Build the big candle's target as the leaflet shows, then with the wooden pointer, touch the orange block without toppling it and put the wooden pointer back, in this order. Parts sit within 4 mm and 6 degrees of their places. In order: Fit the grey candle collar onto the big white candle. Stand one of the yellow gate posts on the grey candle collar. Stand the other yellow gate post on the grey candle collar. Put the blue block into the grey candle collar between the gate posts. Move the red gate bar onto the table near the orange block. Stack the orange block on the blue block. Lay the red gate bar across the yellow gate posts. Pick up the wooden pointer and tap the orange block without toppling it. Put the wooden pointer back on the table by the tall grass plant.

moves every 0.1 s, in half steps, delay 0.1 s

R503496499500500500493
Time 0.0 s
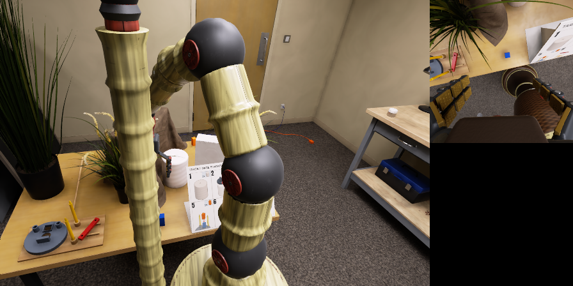C533 R449658427500600500599500510132e502526362

R504484491500498500500
R507468479500494500477
R495458459500484500500
R479460441500472500463
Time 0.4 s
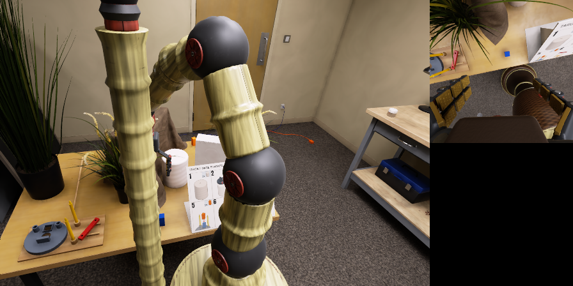C533 R449654425500600500599500513131e504525360

R457480432500466500500
R440504432500462500460
R428526433498460499500
R422538437497460501467
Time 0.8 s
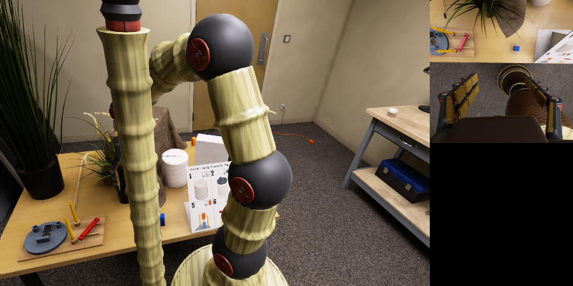C533 R439652412501600501593499537100e504523354

R419546440499460502500
R420552443499460502476
R419558445499462502500
R417560450498462504487
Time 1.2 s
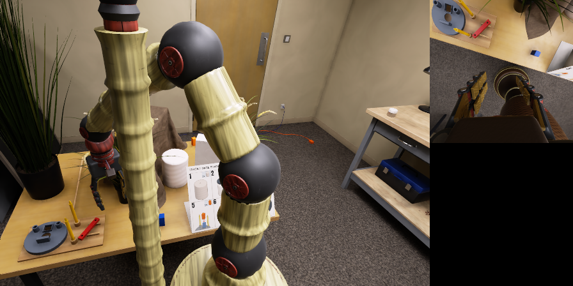C533 R422662400502600500578499562064e493527356

R415564454498460504500
R415564458499460502489
R416568463499460502500
R416568467498460504491
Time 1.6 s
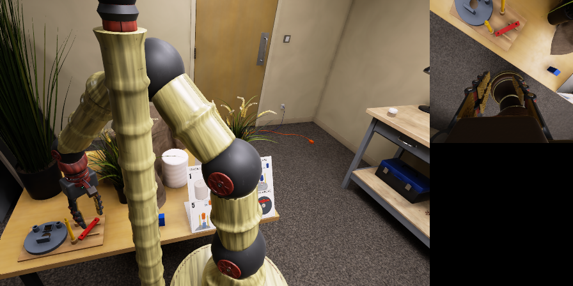C533 R404676392502600500558499581049e476535358

R416568474498460504500
R413566479500460504494
R415564486501460503500
R414562493501460503497
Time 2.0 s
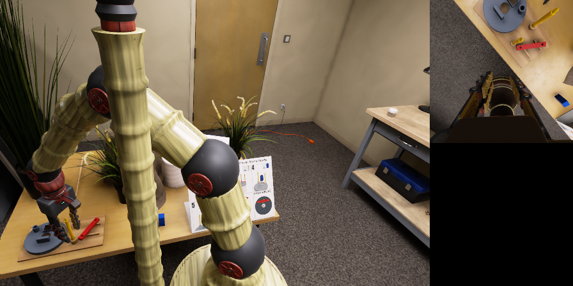C533 R386690387501600500533500594039e459546360

R413560505499460502500
R414558514499460502500
R413554527500460504500
R411548537500460504500
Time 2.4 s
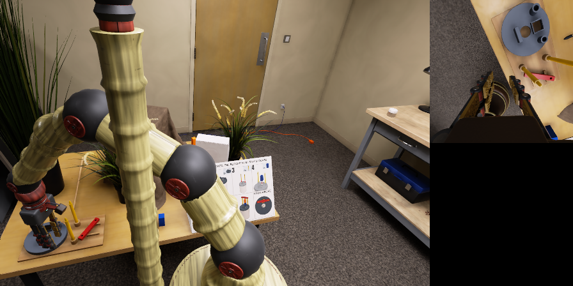C533 R367703389502600500505500600037e443562363

R414542546501462503500
R415536553501464503500
R432526550501470503500
R451516540500480504500
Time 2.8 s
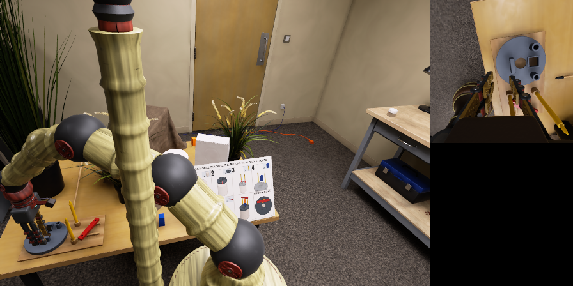C533 R350711398501600500478501598037e432579368

R473506523500488504500
hold
R502498501
hold
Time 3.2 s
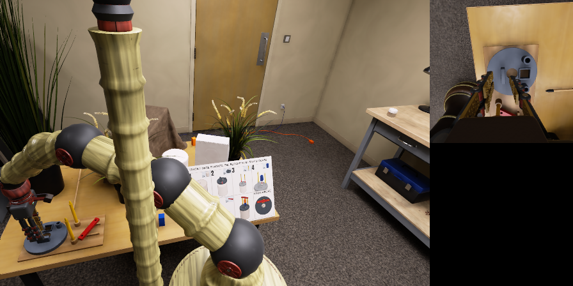C533 R344713403500600499471501596037e428587371

hold
hold
R502496501
R503492499
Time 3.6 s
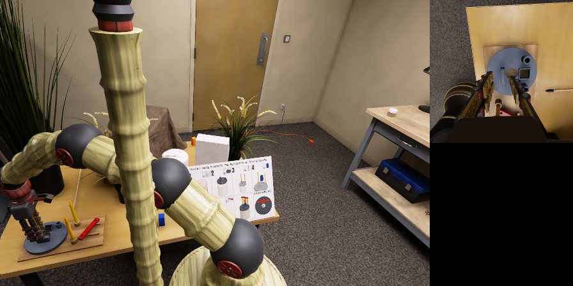C533 R344714403500600500471500596037e428587371

hold
hold
hold
R503500499
R504514502
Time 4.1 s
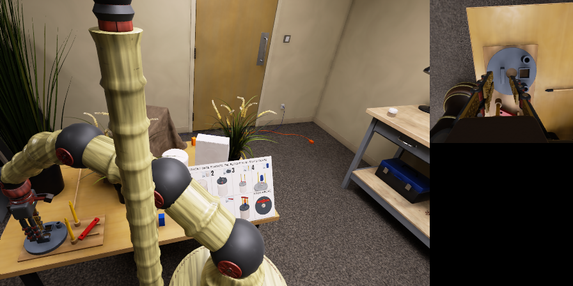C533 R344713403500600500471500596037e428587371

R505530504
R505544504
R504548502
R503540497
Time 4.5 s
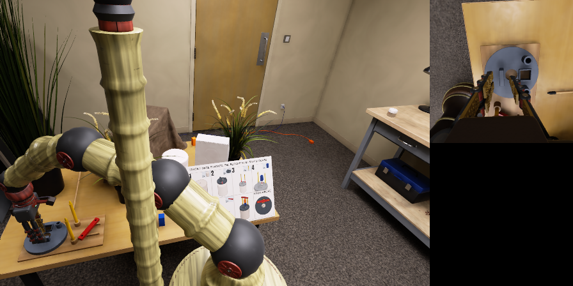C533 R345719404500600500471500596037e427591372

R503526497
hold
R503498499
R503498499500498500463
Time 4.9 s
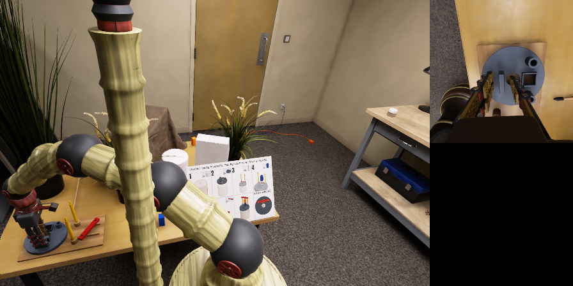C533 R345726404500600500471500596037e426595373

hold
hold
hold
hold
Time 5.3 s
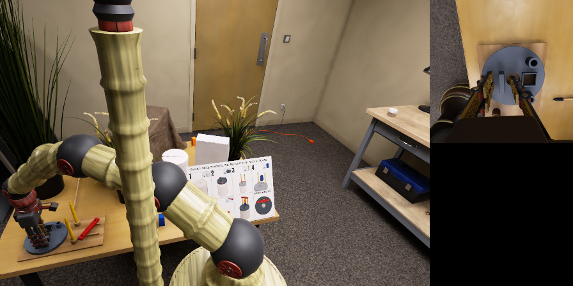C533 R345726404500600499470501595037e426596373

hold
hold
hold
hold
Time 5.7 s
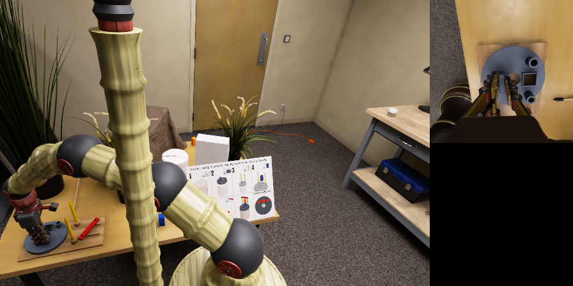C533 R345726404500600500470500596012e426596373

hold
hold
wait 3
R503492497
hold
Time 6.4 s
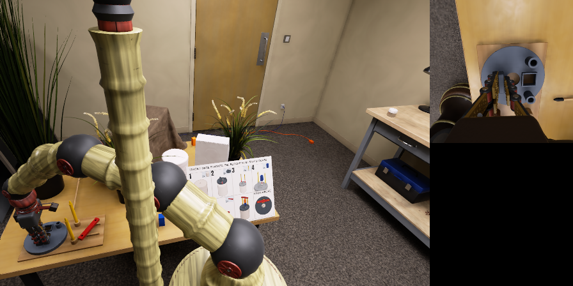C533 R345726404500600500470500596011e426595373

hold
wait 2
R503474499
R503448497
R504416495
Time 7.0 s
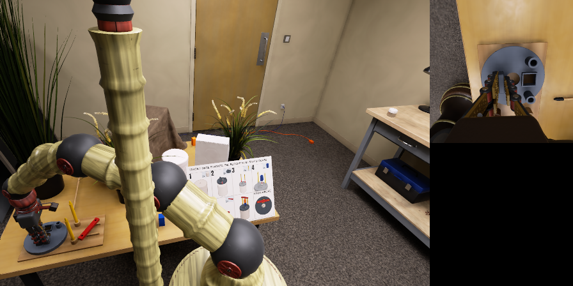C533 R345725404500600499470501596011e426594373

R509398489
R512384486
R517382481
R520382478
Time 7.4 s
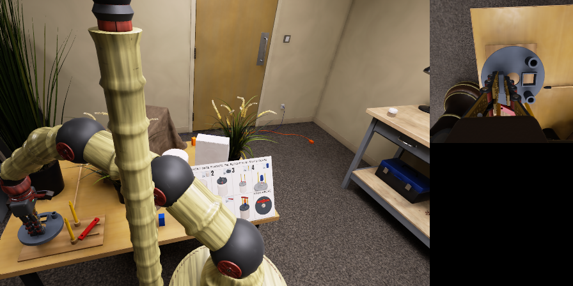C533 R346706402499600500470500596011e431580370

R525382476
R528382475
R531384472
R536386472
